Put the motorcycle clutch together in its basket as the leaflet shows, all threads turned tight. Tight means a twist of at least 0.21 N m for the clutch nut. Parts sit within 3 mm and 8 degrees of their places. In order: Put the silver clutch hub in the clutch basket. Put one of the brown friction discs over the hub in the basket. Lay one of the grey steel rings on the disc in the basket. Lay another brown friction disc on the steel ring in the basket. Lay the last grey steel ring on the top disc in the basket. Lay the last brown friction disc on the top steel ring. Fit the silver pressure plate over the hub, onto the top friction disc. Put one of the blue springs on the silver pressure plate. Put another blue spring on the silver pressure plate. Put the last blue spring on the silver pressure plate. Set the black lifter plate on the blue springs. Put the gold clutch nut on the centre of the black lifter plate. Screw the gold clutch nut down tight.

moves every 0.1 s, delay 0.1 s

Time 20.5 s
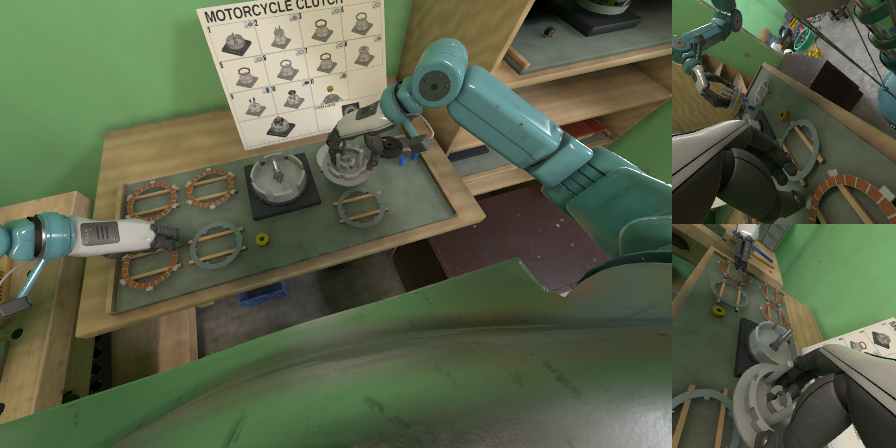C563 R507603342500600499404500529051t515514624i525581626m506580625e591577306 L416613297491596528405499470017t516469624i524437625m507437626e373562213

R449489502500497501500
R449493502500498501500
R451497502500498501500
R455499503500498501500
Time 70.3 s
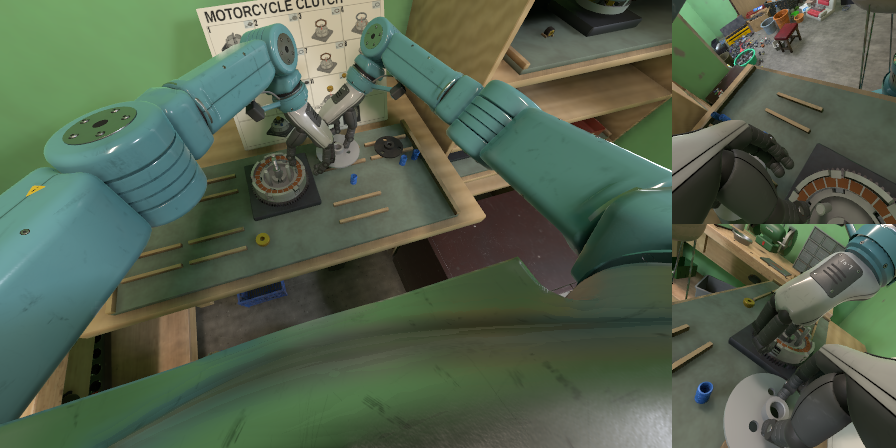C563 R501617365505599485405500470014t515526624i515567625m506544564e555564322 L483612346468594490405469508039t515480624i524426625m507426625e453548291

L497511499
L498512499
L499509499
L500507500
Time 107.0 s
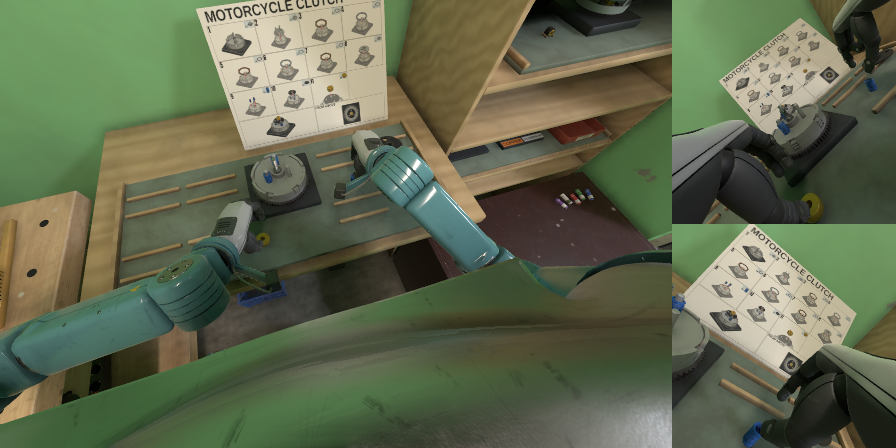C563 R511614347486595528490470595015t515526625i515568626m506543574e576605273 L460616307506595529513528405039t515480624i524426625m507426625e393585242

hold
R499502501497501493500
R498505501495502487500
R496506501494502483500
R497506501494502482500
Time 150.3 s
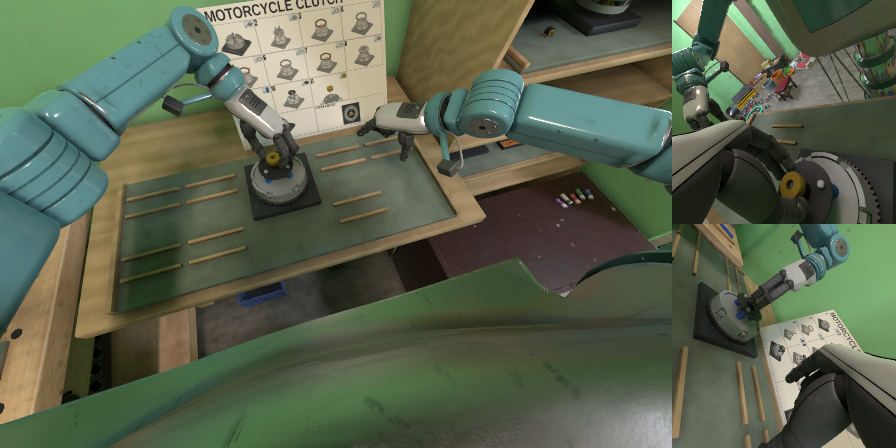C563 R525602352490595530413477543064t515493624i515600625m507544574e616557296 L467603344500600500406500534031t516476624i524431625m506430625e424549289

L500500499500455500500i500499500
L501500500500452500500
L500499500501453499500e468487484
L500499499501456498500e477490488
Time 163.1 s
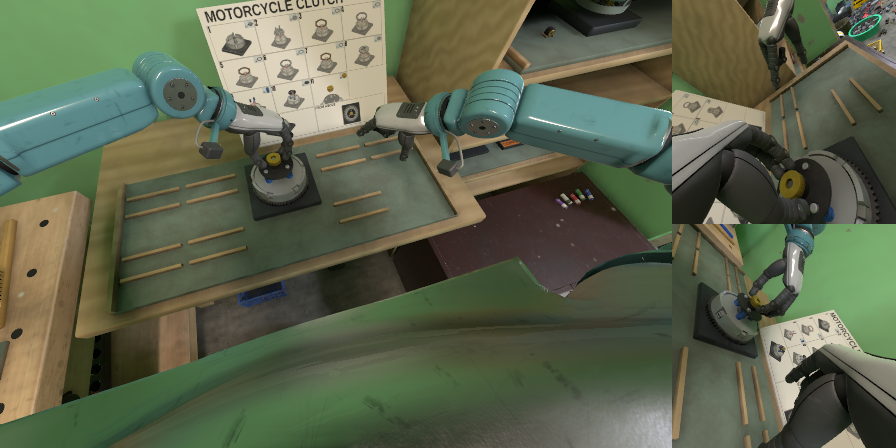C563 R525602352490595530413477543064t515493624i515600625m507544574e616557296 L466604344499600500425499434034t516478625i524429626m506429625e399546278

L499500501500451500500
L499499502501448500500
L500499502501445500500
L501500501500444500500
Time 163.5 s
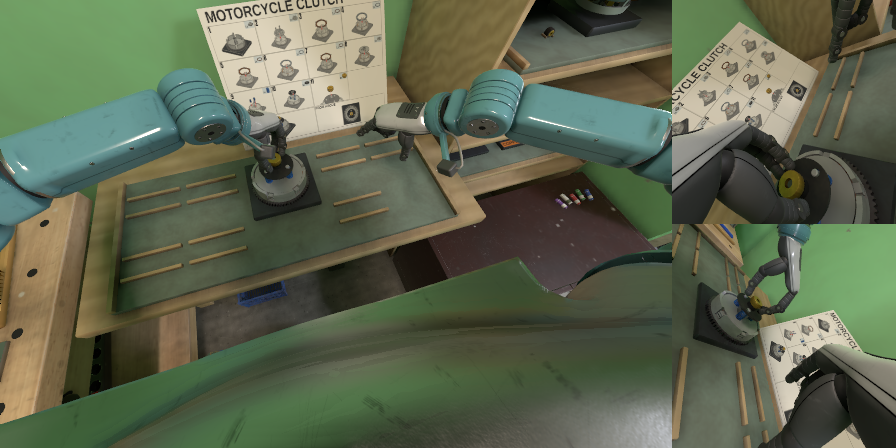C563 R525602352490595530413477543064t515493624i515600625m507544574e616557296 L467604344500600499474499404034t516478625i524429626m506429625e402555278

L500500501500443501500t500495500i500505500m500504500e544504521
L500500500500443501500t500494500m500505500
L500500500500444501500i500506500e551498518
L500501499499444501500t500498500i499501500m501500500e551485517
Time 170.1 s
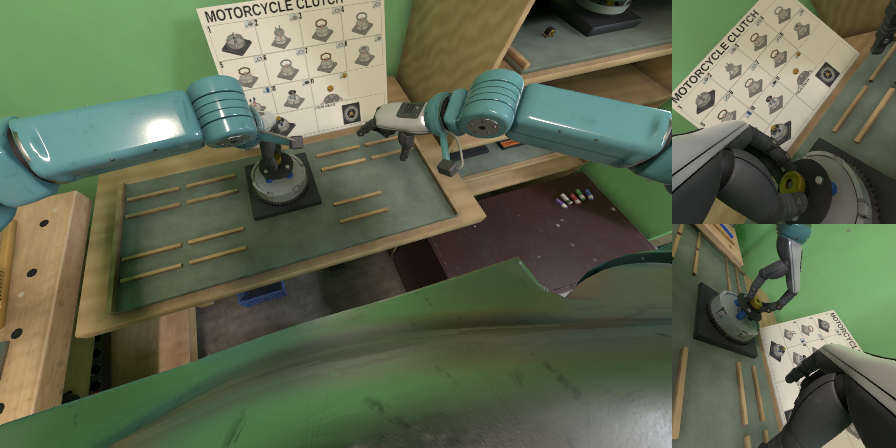C563 R525602352490595530413477543064t515493624i515600625m507544574e616557296 L467604344499600500506500400021t518472624i524435625m506437625e406548281

L501500500500539500500t498473490i498513496m500513495
L501500499500539500500t499470488i497515495m500514494
L501500500500533499500t499482494i498509497m500509496
L502500500500519499500t500497499i500502499m500501499
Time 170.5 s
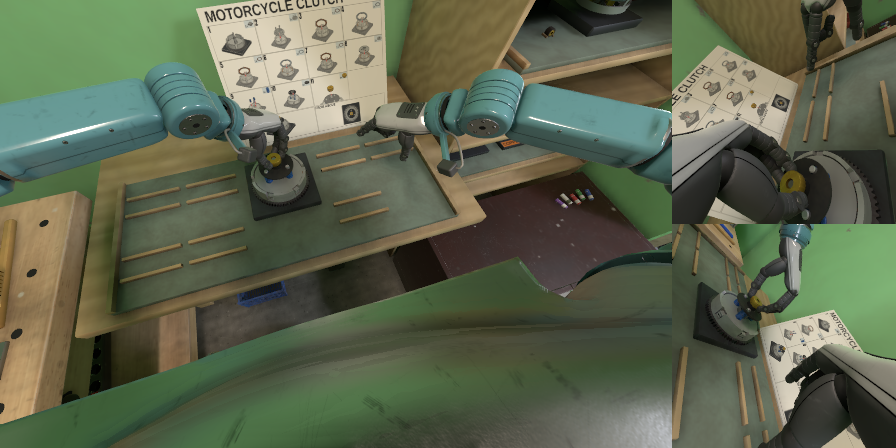C563 R525602352490595530413477543064t515493624i515600625m507544574e616557296 L466604344499600500453500412020t518472624i524435625m506437625e399545277

Lt499501500i501500500m500499500
L502500499t498501500i501499500m500498500
Lt498501500i500498500m500498500
Lt499502500i500497500m500497500
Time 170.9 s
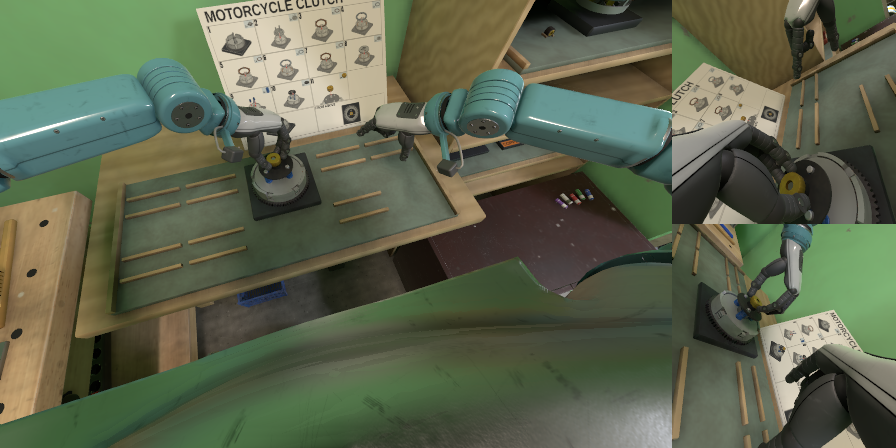C563 R525602352490595530413477543064t515493624i515600625m507544574e616557296 L467604344500600500439500421025t519475624i524434625m506435625e398545277

Lt498504500i500495500m500494500
Lt497504500m501493500
Lt497502500m501496500
hold
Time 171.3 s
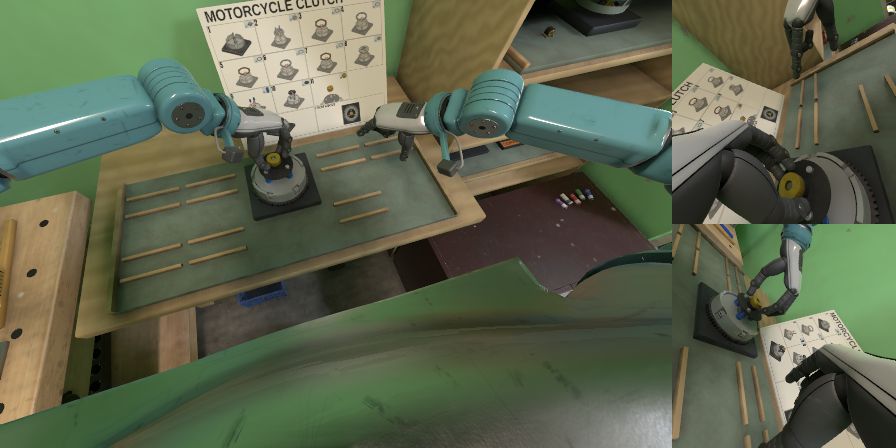C563 R525602352490595530413477543064t515493624i515600625m507544574e616557296 L467604344500600500439500421033t517478624i524430625m506430625e399545277

L500500500500493500500
L500500500500476501500e503511500
L500500499500460501500
L500500500501452500500
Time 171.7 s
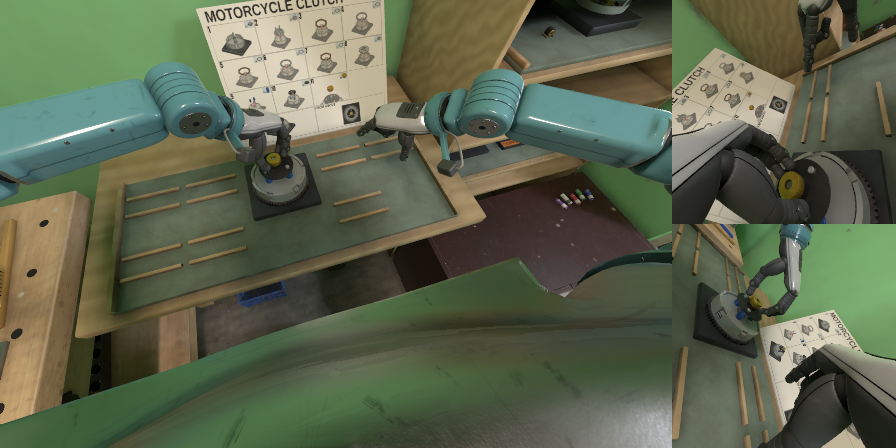C563 R525602352490595530413477543064t515493624i515600625m507544574e616557296 L467604344499600499458499409035t515478624i524429625m507428625e399546277

L500499501501450500500
L501500501501449500500e532506517
L501500500500455500500
L500499500500474501500
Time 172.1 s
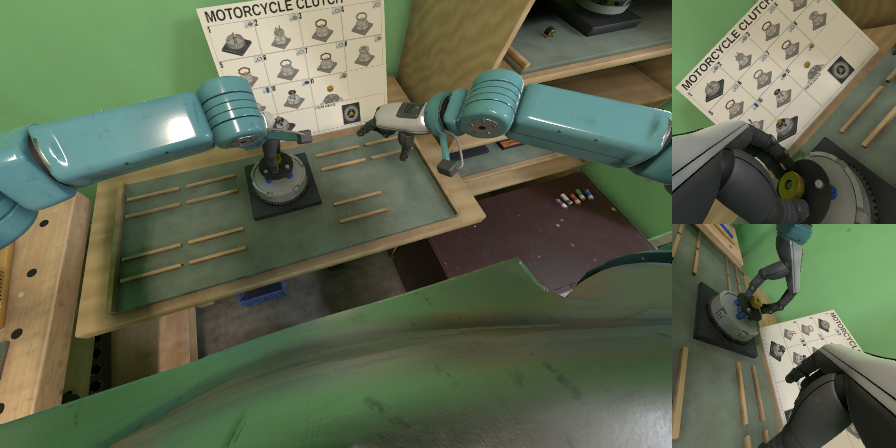C563 R525602352490595530413477543064t515493624i515600625m507544574e616557296 L467604344500600500527500404035t515478624i524429625m507428625e408551282

L500500500500491501500
hold
Lt500495500i499503500m500503500
L500500500t500494500i499504500m500504500
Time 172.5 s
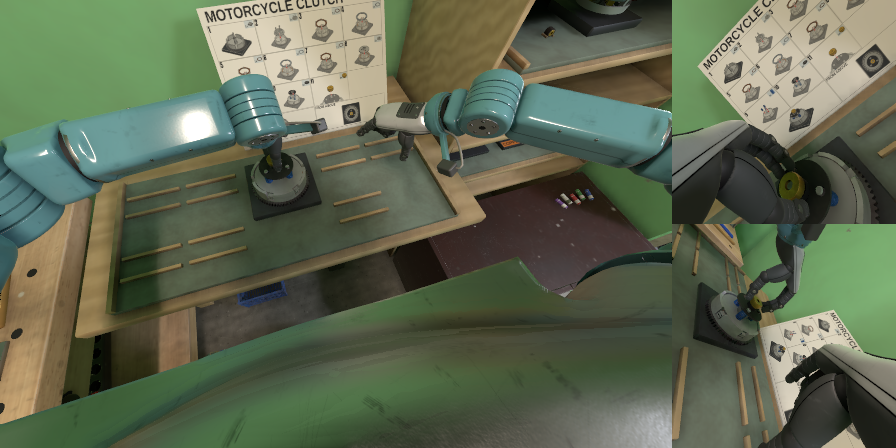C563 R525602352490595530413477543064t515493624i515600625m507544574e616557296 L467604344500600500541500409035t515478624i524429625m507428625e413552284

Lm500504500
Lt500495500i500503500m500504500
Lt500501500i500503500m500504500
Li500503501m500500501
Li500504501m500499500
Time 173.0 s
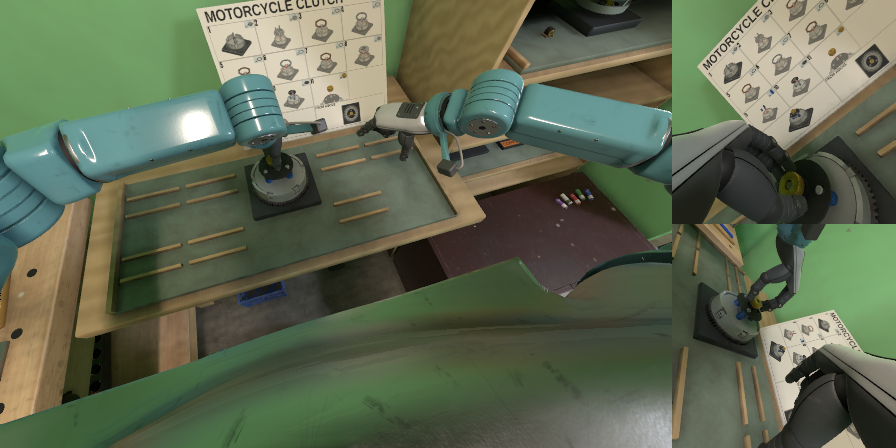C563 R525602352490595530413477543064t515493624i515600625m507544574e616557296 L467604344499600500541500409025t515474625i524434625m507433625e413552284

Lt500496499i500499500m500501499
Lt501484496i499505498m499508497
Lt502477493i499509496m499511496
L500500500500504500500t501485496i499507498m500508498
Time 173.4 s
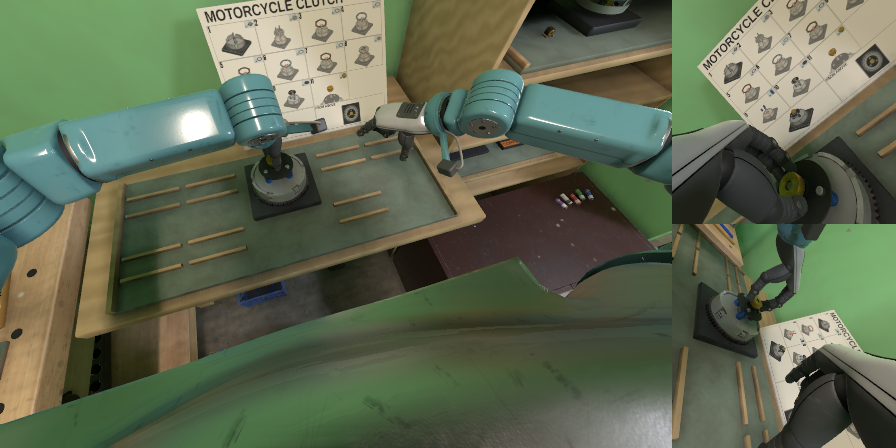C563 R525602352490595530413477543064t515493624i515600625m507544574e616557296 L467604344499600500541500409025t515474624i524434626m507433625e413552284

L500500500500518500500t501482495i499508497m500508497
L500500500500531500500t501479493i499509497m500510496
L500500500500537500500t500476492i499511497m500511496
L499500500500538500500t499473490i498513496m500512495e476491488
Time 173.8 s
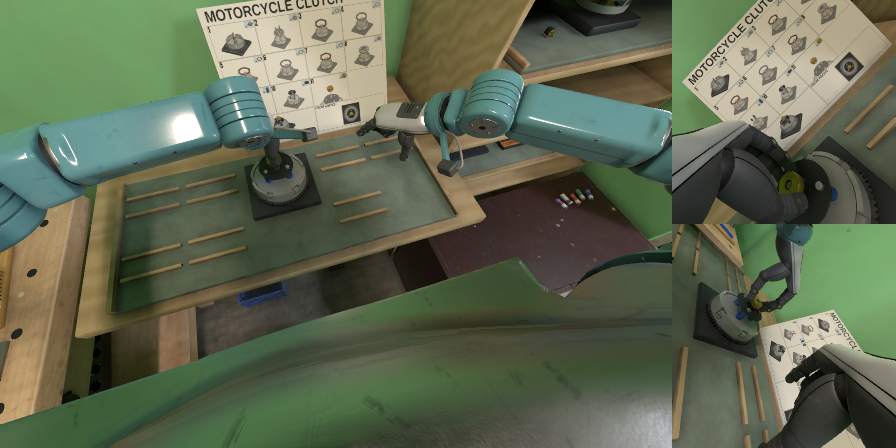C563 R525602352490595530413477543064t515493624i515600625m507544574e616557296 L467604344499600500525500403022t517472624i524435625m506435625e408551282

L499499501500538499500t497471489i498514496m500514495
L500500500500538499500t495471488i498514495m500513494
L501500500499538499500i498515495m500512495
L502500500500533500500t494471488
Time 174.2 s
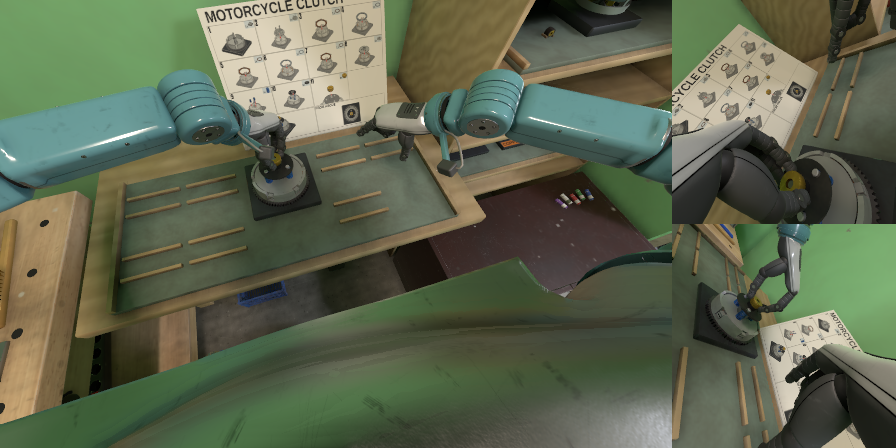C563 R525602352490595530413477543064t515493624i515600625m507544574e616557296 L466604344500600500466500406020t521471624i524435625m506437624e400548278

L502499500501520500500
hold
Lt492471488
hold
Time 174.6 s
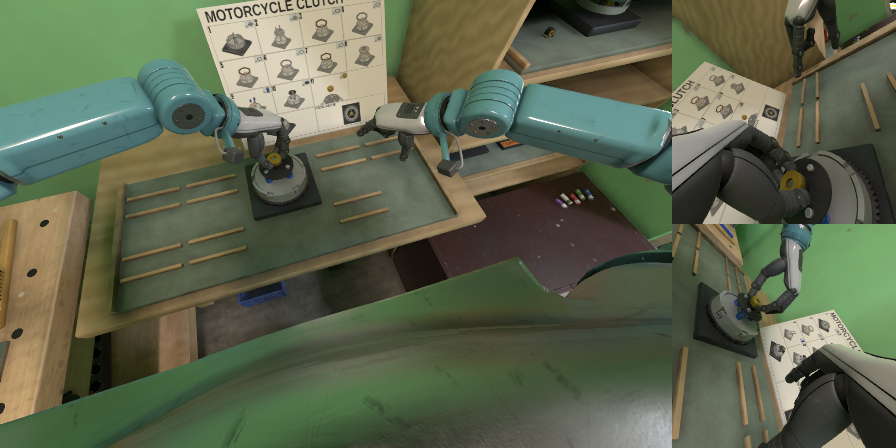C563 R525602352490595530413477543064t515493624i515600625m507544574e616557296 L466604344500600500440500420020t521471624i524435625m506437624e399547277

Lt497474491i498513496m500510496
Lt496488496i499506498m500505498
Lt500501500i500499500m500499500
hold
Lt499501500i500498500m500498500
Lt499501500i500497500m500498500
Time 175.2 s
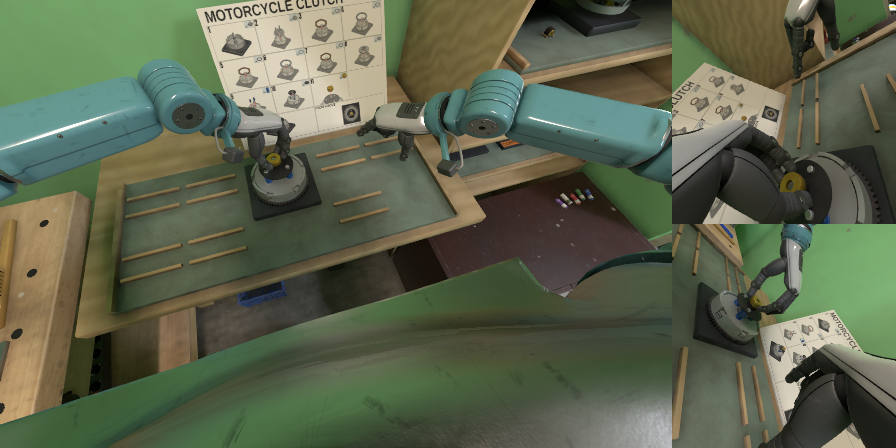C563 R525602352490595530413477543064t515493624i515600625m507544574e616557296 L467604344500600501439500421024t522474624i524434625m506435625e398547277

Lt500503500i500496500m500497500
Lt497506500i500495500m501493500
Lt495505500
Lt495503500
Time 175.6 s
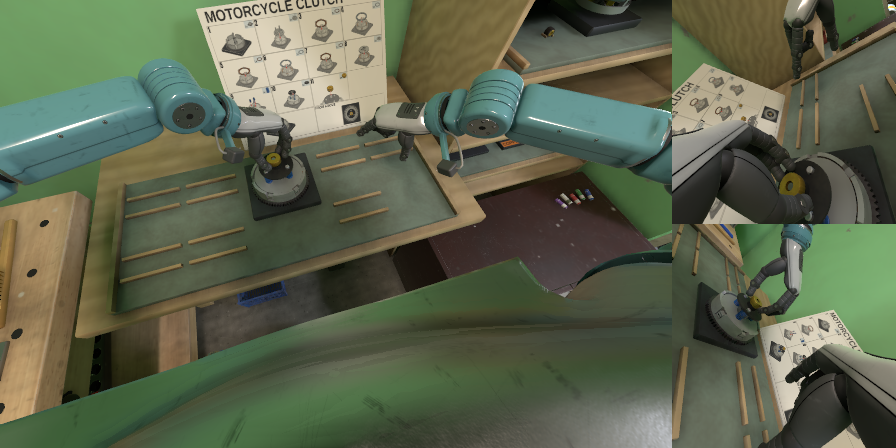C563 R525602352490595530413477543064t515493624i515600625m507544574e616557296 L467604344500600501439500421033t520478624i524429625m506430625e398547277

hold
Lt498499500
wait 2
L499501500499493500500
L499501500499486500500t500495499i499502500m500501500
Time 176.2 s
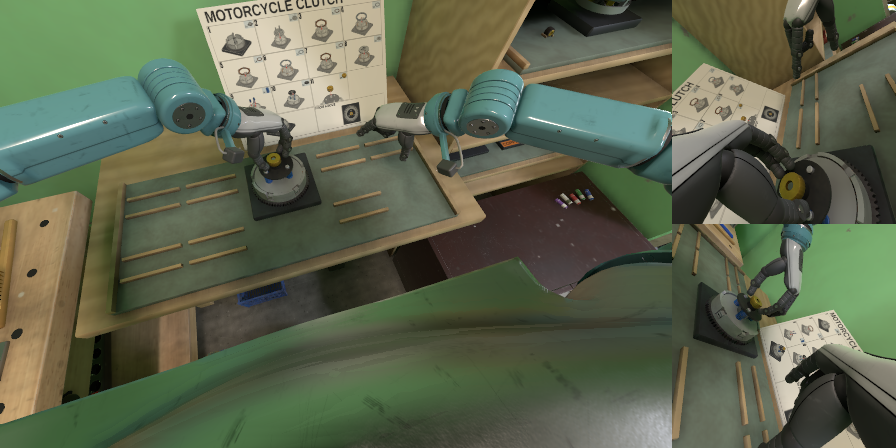C563 R525602352490595530413477543064t515493624i515600625m507544574e616557296 L467604344500600501439500421036t516479624i524428625m507428625e399547277

L500500499500482500500t500499500i500501500e502498502
L500500500501482500500t500496500i499501500
L500499500500482500500t500502500
L500500500500482500500
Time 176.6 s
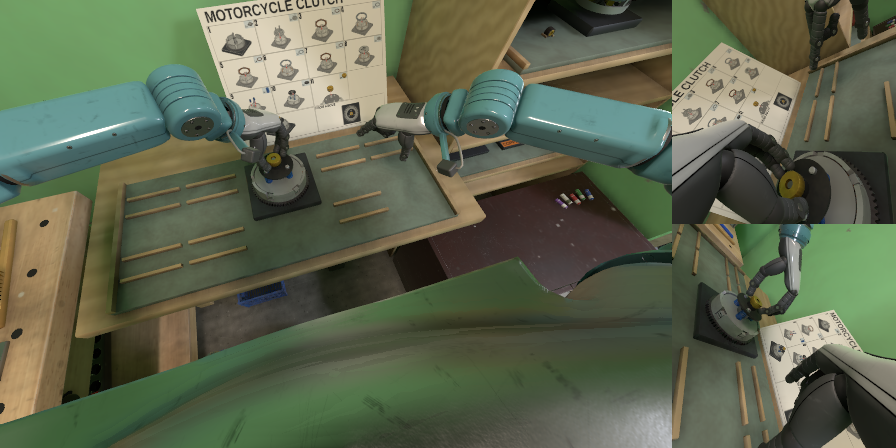C563 R525602352490595530413477543064t515493624i515600625m507544574e616557296 L466604344500600500459500409032t516476624i524429625m506428625e399547277

L500500500500482500500
L500500500500482500500i501500500
L499500500500482500500
L500500500500482500500
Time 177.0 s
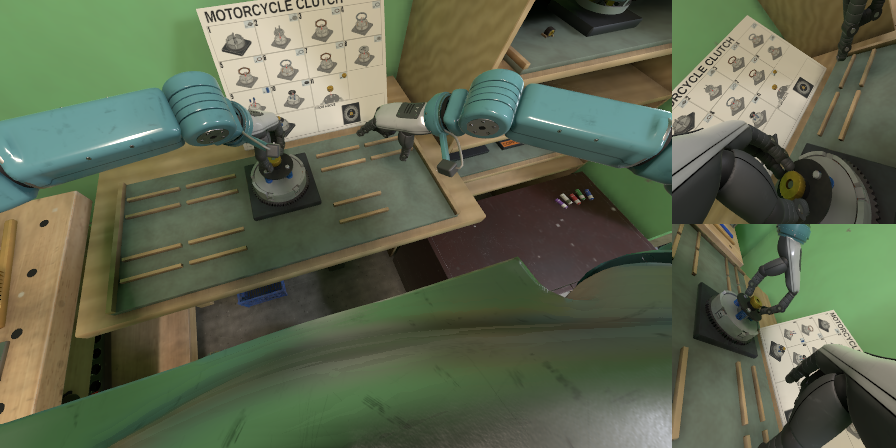C563 R525602352490595530413477543064t515493624i515600625m507544574e616557296 L466604344500600500484500401034t515478624i523429625m506428625e402549279

L500500500500482501500
L500500500500484501500e510500506
L500500500500490500500
hold
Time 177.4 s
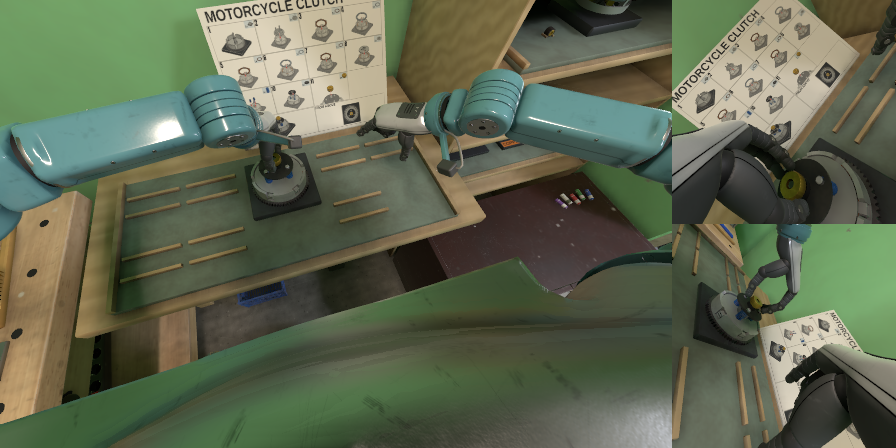C563 R525602352490595530413477543064t515493624i515600625m507544574e616557296 L466604344500600500506500400034t515478624i524429625m506428625e406550281

hold
Lt500498500i500502500m500502500
Lt500496500i500504500m500504500
hold
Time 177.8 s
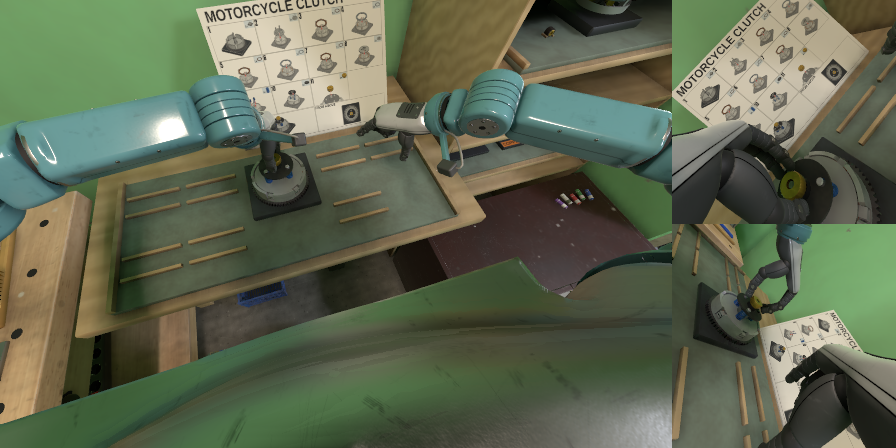C563 R525602352490595530413477543064t515493624i515600625m507544574e616557296 L466604344500600500512500401034t515478624i524429625m506429625e406550281

Lt500497500i500504500m500504500
Lt500497500i500504500m500504500
Lt500502500i500504500
Li500499500m500504500
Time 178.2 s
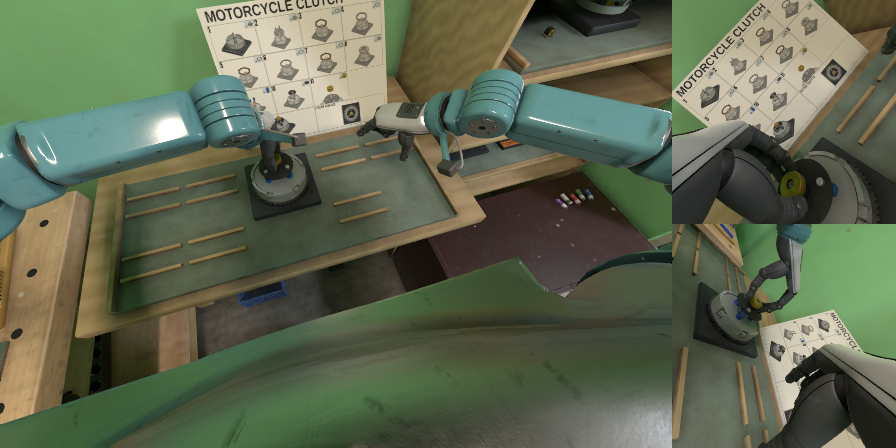C563 R525602352490595530413477543064t515493624i515600625m507544574e616557296 L466604344500600500512500401026t516474624i524434625m506434625e406550281

Lm500504500
Lt499500500i499501500m500499500
Lt501488498i499508499m500504498
Lt502476493i498514496m499510495
Lt503473491i498515495m499512495
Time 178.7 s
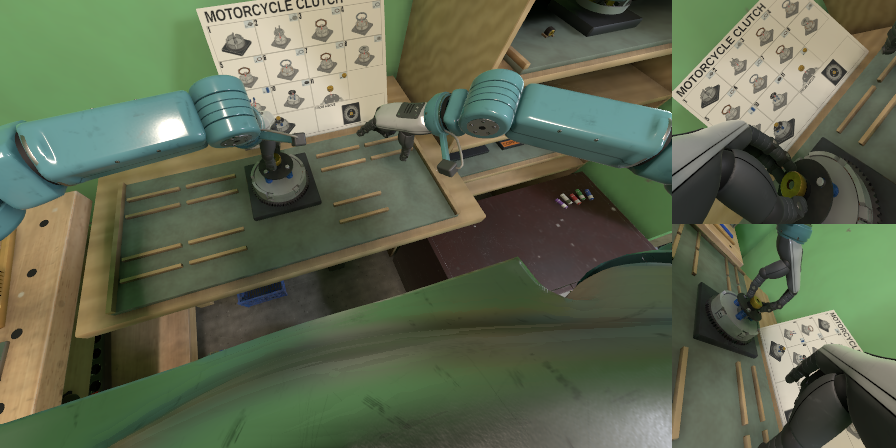C563 R525602352490595530413477543064t515493624i515600625m507544574e616557296 L466604344500600500512500401023t515474624i524435626m507436625e406550281

L500500500500501500500t502480494i498511496m499509497
L500500500500507500500t502479494i498512496m500509497
L501500500500514500500
L501500500500517500500
L502500500500518500500t501475492i498514496m500510496
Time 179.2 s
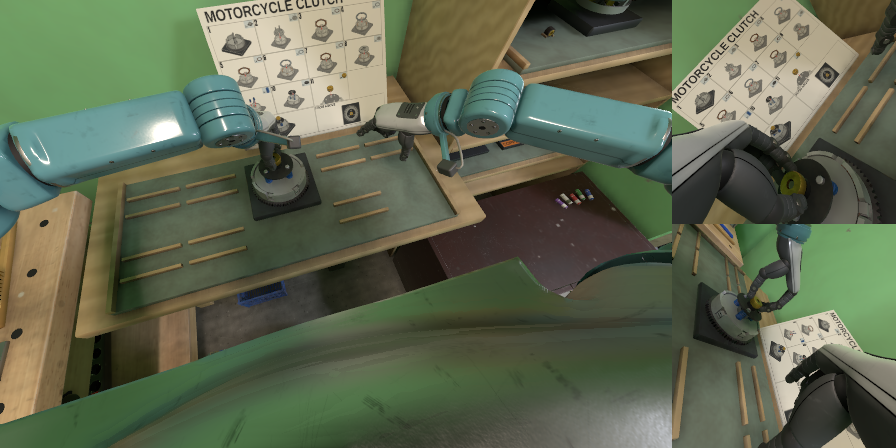C563 R525602352490595530413477543064t515493624i515600625m507544574e616557296 L466604344500600500502500400021t517473624i524436625m506438624e405549280

L503500500500518500500t499472490i497516495m500511495
L503500499500519499500t498470488i497517494m500512494e492494496
L504500499500519499500m500511495
L504500499500519500500t495471488
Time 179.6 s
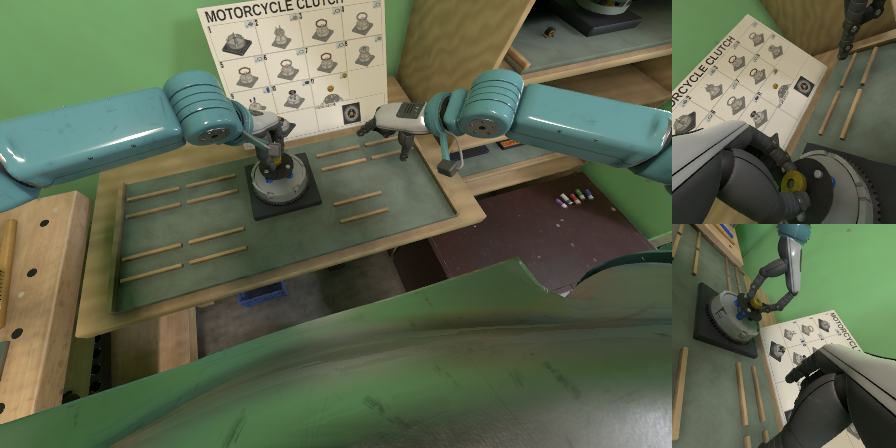C563 R525602352490595530413477543064t515493624i515600625m507544574e616557296 L466604344499600500477500403020t520472624i523435626m506439624e401548278

L505500498500519500500i498518494
L507500497500520499500
L507500496499520499500
L508500496499519499500
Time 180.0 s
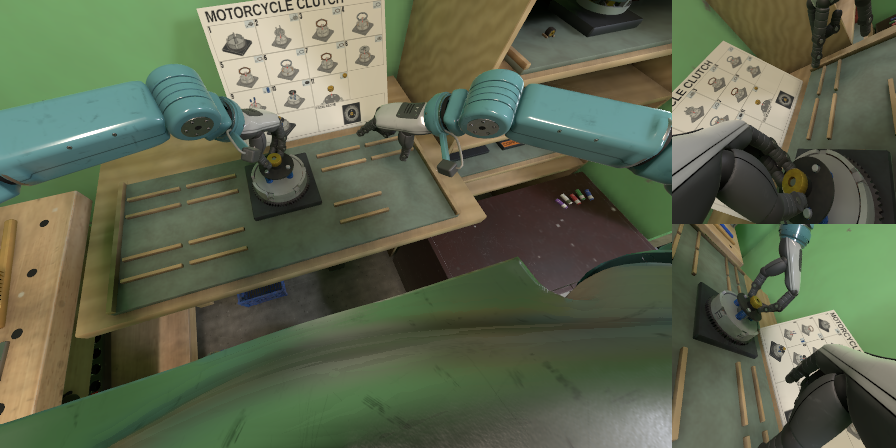C563 R525602352490595530413477543064t515493624i515600625m507544574e616557296 L466604344499600501454500411019t517472624i523434626m506440624e399547277

L508500496500513499500t498472489i498520493m500508496
hold
hold
hold
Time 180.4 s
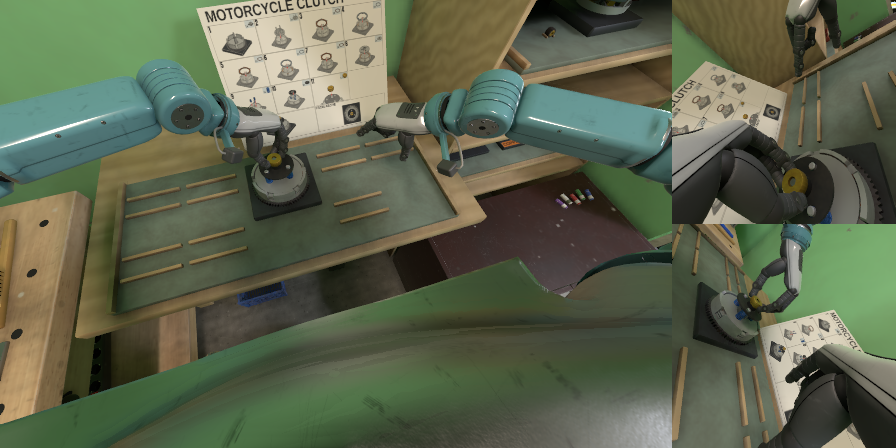C563 R525602351490595530413477543064t515493624i515600625m507544574e616557296 L466604345500600501440501420019t517472624i523434626m505441624e399546277

Lt498485495i499510497m500504498
L507500495499502500500t500499500i500500501m501500500
Lt500501500i500499500m500499500
Lt500501500i500499500m500498500
L504500497t501501499i500498499m500500499
Lt501501500i500496500m500500499
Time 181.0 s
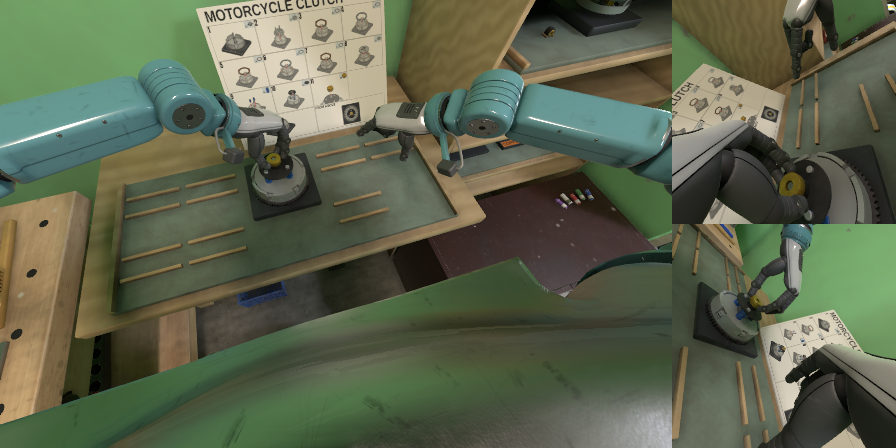C563 R525602352490595530413477543064t515493624i515600625m507544574e616557296 L467604344500600501439500421025t516475624i523433626m505436625e398546277

Lt500505500i500494500m501493500
Lt499505501i501496500m501492500
Lt499503500m502491500
Lt499500500m501496500
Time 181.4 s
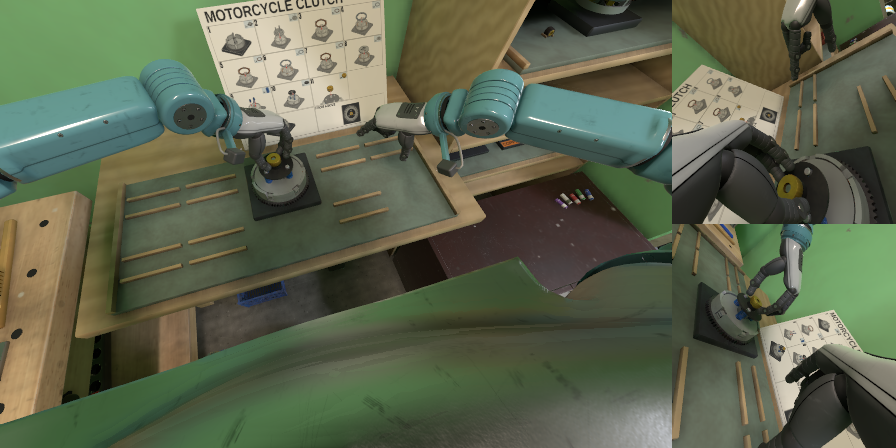C563 R525602352490595530413477543064t515493624i515600625m507544574e616557296 L468604344500600500438500421034t517479624i523428626m506430625e399546277

Lt499499500m500500501
hold
hold
hold
L500500500500492500500i500501500
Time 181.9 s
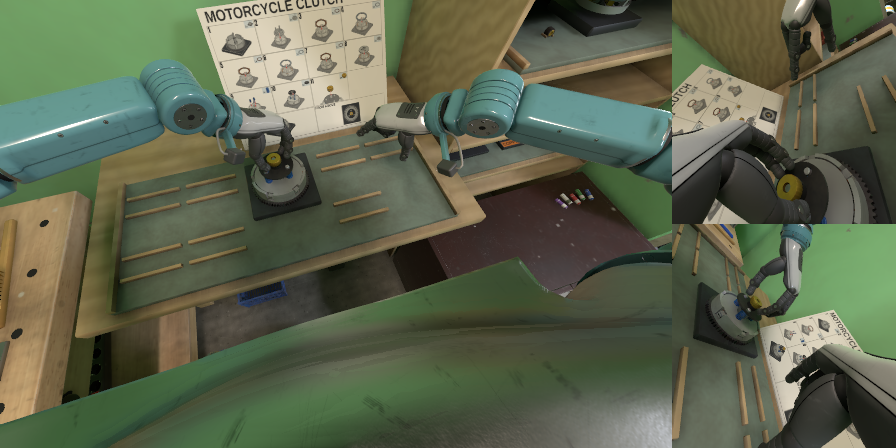C563 R525602352490595530413477543064t515493624i515600625m507544574e616557296 L468604344500600500438500421036t515479624i524427626m506428625e399546277

L499500500500485500500t500499500m500501500
L499500500500482500500e501499501
L499500500500482500500
L499500501500482500500
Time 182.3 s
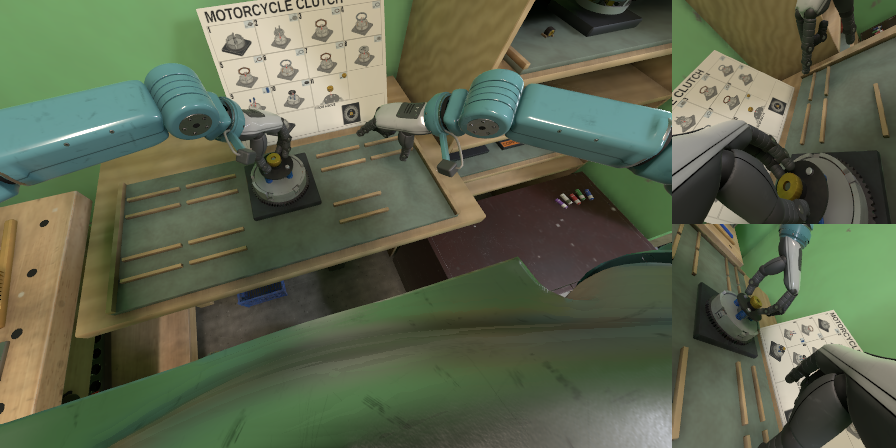C563 R525602352490595530413477543064t515493624i515600625m507544574e616557296 L467604344500600500450500414035t515478624i524428626m506428625e399546277

L499500501500482500500
L499500501500482500500
L499500500500482500500
L499500500500482500500
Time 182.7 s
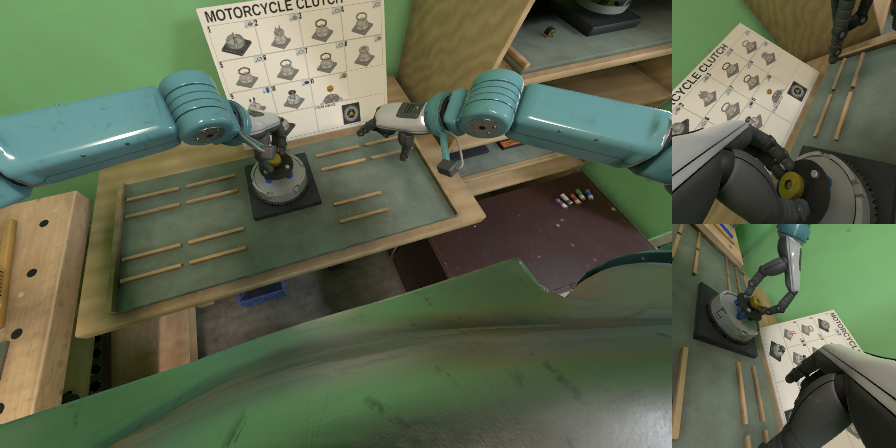C563 R525602352490595530413477543064t515493624i515600625m507544574e616557296 L467604344500600500477500403034t516478624i524428626m506429625e401548278

L500500500500482500500e510500506
L499500500500482500500
L499500501500484501500
L499501500500490501500
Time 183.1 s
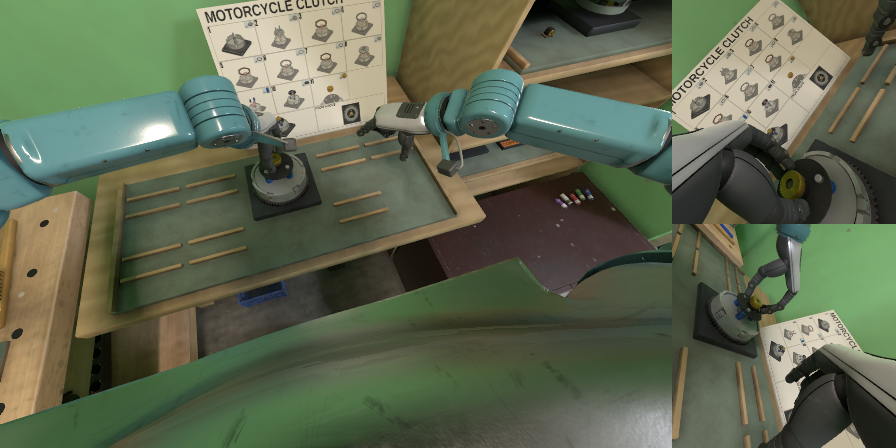C563 R525602352490595530413477543064t515493624i515600625m507544574e616557296 L466604344500600500503500400034t516478624i524428626m506429625e404549281

L500500500500496500500
hold
Lt500498500i500504500m500503500
Lt500496500i500506500m500505500
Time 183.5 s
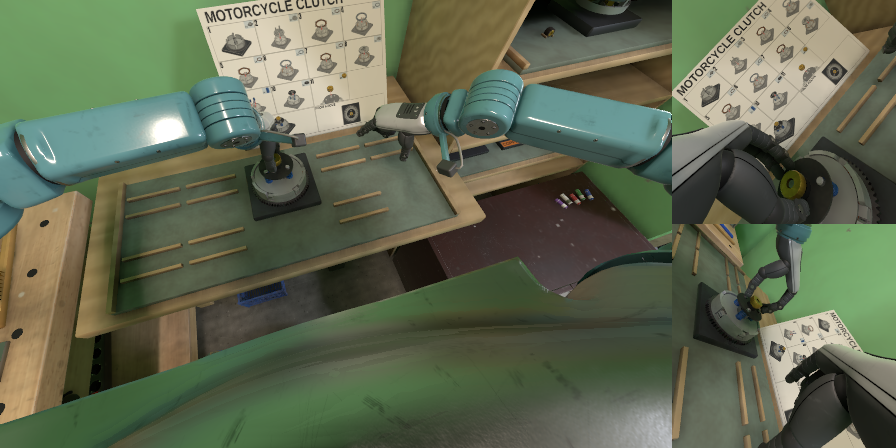C563 R525602352490595530413477543064t515493624i515600625m507544574e616557296 L466604344500600500513500401034t516478624i524428626m506429625e406549281

Li500506500m500505500
Lt499496500i500506500m500505500
Lt499496500i500501500m500505500
Lt500501500m500505500
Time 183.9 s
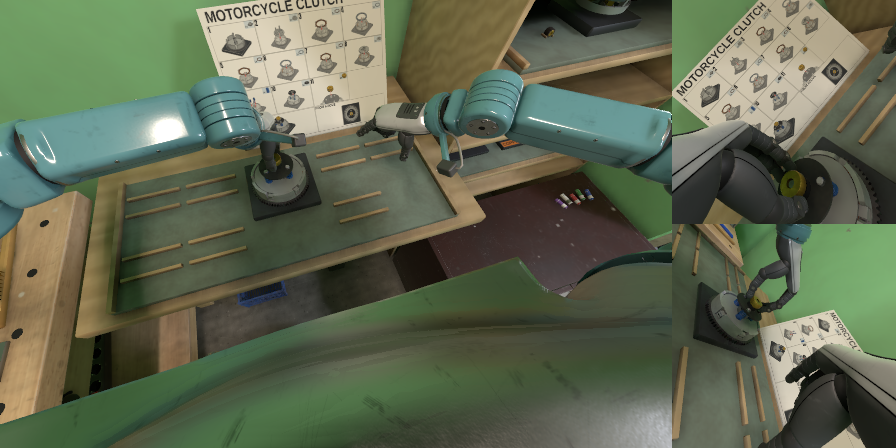C563 R525602352490595530413477543064t515493624i515600625m507544574e616557296 L466604344500600500512500401026t516475624i524434626m506434625e406549281

Lt500495499i499506499m500503499
Lt501484496i499512497m500507497
L501500500500501500500t502476493i498515496m500510495
L501500500500507500500
L502500500500514500500t503477493i498514496m500510496
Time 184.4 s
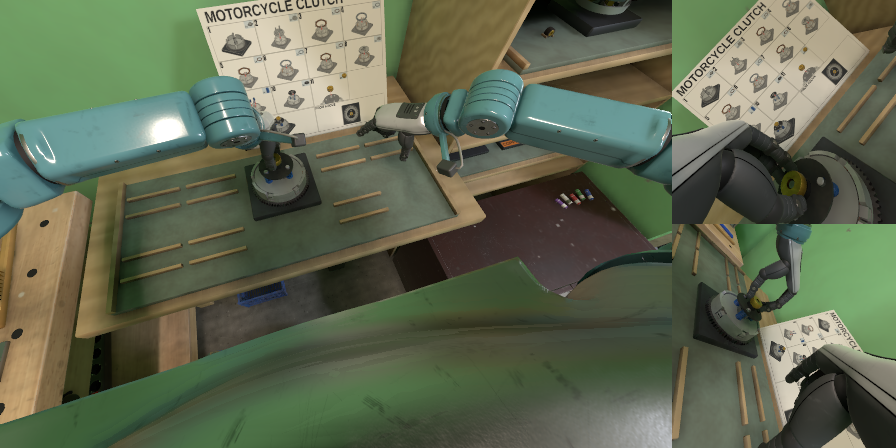C563 R525602352490595530413477543064t515493624i515600625m507544574e616557296 L466604344500600500512500401022t515473624i524435626m506437625e406549281

L502500500500518500500t503474491i498516495m500511495
L503500499500519500500t502471489i497518494m499512495
L503500499500519500500t502468487i496519493m499513494
L503500499500518499500t500468487
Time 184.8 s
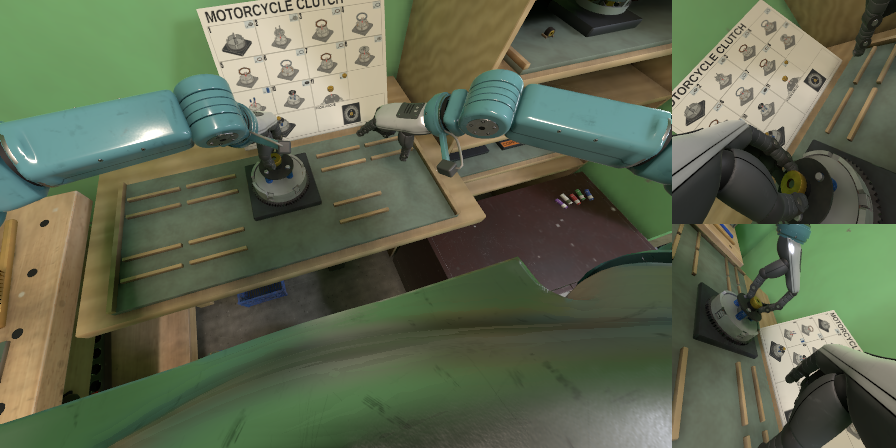C563 R525602352490595530413477543064t515493624i515600625m507544574e616557296 L466604344499600500490500401020t518472624i525436626m506438625e403548279

L503500499500518499500t500469488e493494497
L504500499500519500500t498469488
L504500499500519500500
L504500498500519499500
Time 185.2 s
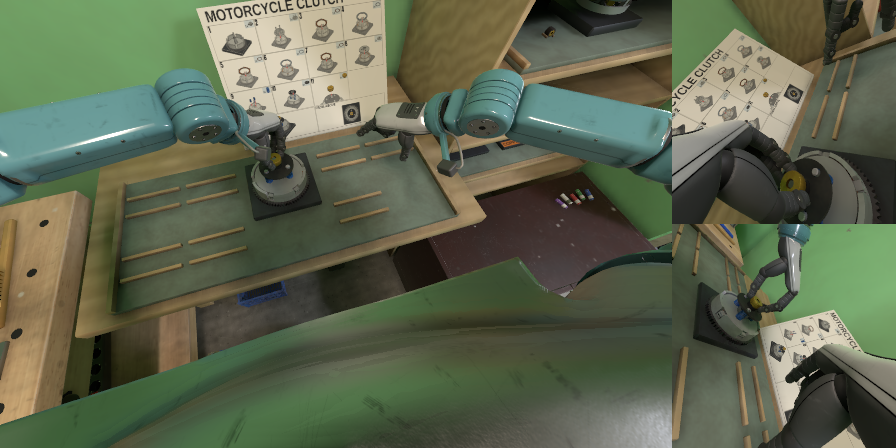C563 R525602352490595530413477543064t515493624i515600625m507544574e616557296 L467604344500600500468500405020t520472624i523435626m505439624e400546278

L504500497499520499500t494469487
L505500497499519500500
L505500496500512500500t491470487i498520493m501511495
hold
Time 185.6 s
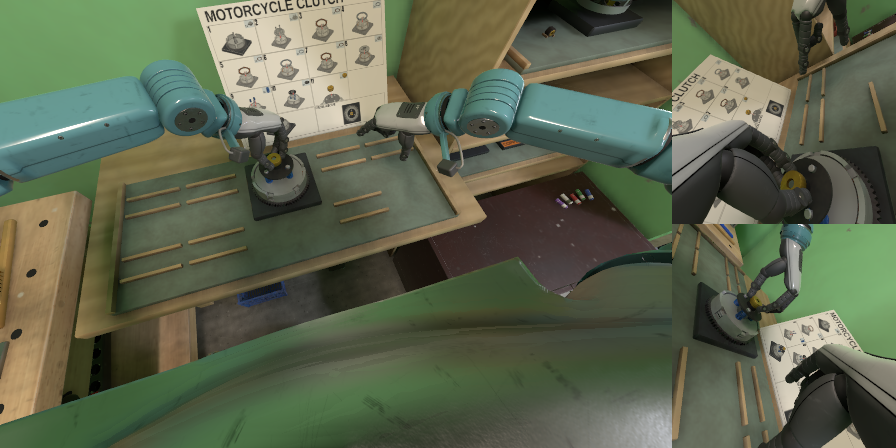C563 R525602351490595530413477543064t515493624i515600625m507544574e616557296 L467604344499600500443500418019t523471624i523435626m505439624e399545277

Lt489470487
hold
hold
Lt496485496i499510497m501506498
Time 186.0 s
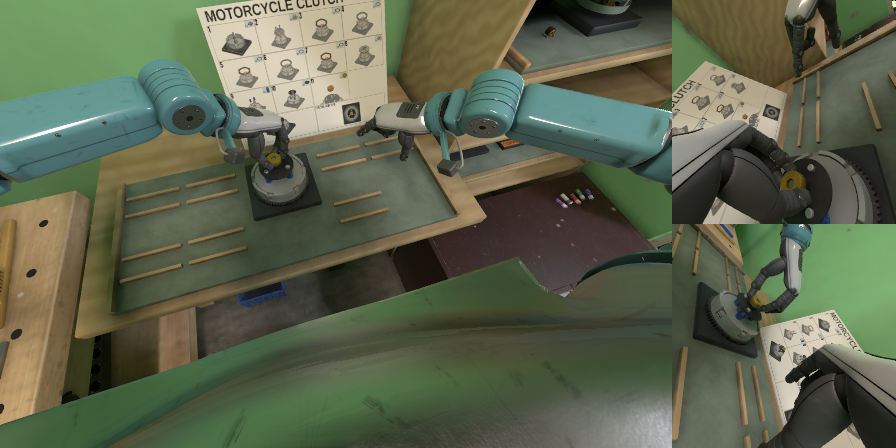C563 R525602351490595530413477543064t515493624i515600625m507544574e616557296 L467604344499600501440500420019t522471624i523435626m505439624e399545277

Lt501500500i499500500m500501500
Lt501501500i500499500m500499500
Lt500501500i500498500m500498500
Lt500501500i500498500m500499499
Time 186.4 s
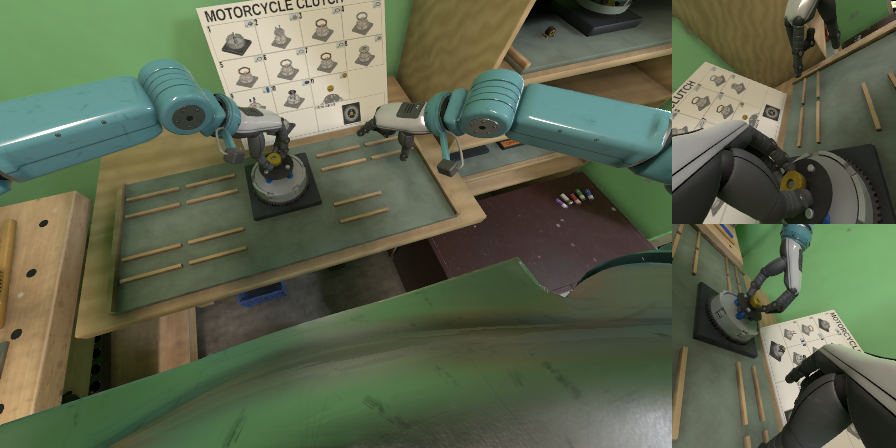C563 R525602351490595530413477543064t515493624i515600625m507544574e616557296 L467604344500600501440501420023t523473624i523434626m504437625e399545277

L501501499499501500500t500503500i500497500m500499499
Lt497506500i500493499m501494499
Lt495505500i501495499m501492499
Lt494503500m502493500
